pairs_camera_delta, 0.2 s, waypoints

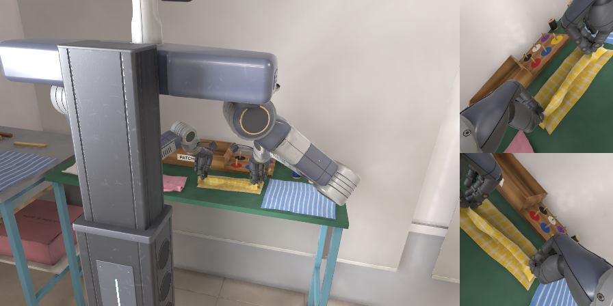R 90 104 1270, -3 92 40, -4 -40 91, 0, tips 14 38 123, 22 45 124, 4 47 125, -13 47 122, -28 49 109. L -96 85 1295, -4 92 40, -47 34 -82, 0, tips 15 -32 124, 19 -46 124, 4 -43 123, -13 -47 121, -28 -49 110. Base. Camera 631, 4 -92 -40

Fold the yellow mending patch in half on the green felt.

R: position x=+1 y=+6 z=+1 rotation rx=+0.6 ry=+0.1 rz=+0.0 thumb thumb_x=+3 thumb_y=+12 thumb_z=-4 index index_x=-2 index_y=-7 index_z=-3 middle middle_x=+0 middle_y=-4 middle_z=-2 ring ring_x=+0 ring_y=+0 ring_z=+0 little little_x=+0 little_y=+0 little_z=+0 | L: position x=-1 y=+6 z=+2 rotation rx=+0.5 ry=+0.0 rz=+0.0 thumb thumb_x=+2 thumb_y=-17 thumb_z=-5 index index_x=+1 index_y=+8 index_z=-3 middle middle_x=+0 middle_y=+1 middle_z=-1 ring ring_x=+0 ring_y=+0 ring_z=+0 little little_x=+0 little_y=+0 little_z=+0 | base forward=+0 left=-1 turn_left=+0.0
